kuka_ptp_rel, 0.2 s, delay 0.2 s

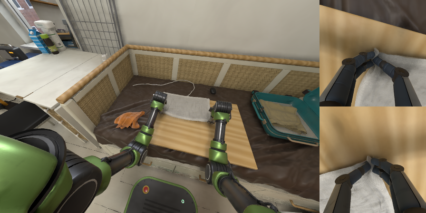R joints 1 24 95 -6 -80 -171, 652 -246 36, -2 1 -100, -98 20 2, 0, tips 0 -12 145, 12 4 147, -12 4 147. L joints -10 25 94 -12 -81 -164, 649 142 36, -2 0 -100, 99 15 -2, 0, tips 0 9 144, 12 -3 146, -12 -3 146. Torso joints 237. Base. Head 14 48. Camera 109 19 719, 65 16 -74, 24 -97 0

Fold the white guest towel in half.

R: PTP_REL {A1 0.03, A2 -1.07, A3 2.43, A4 -0.43, A5 -0.53, A6 0.94}
L: PTP_REL {A1 -0.05, A2 -1.11, A3 2.53, A4 -0.32, A5 -0.61, A6 0.65}
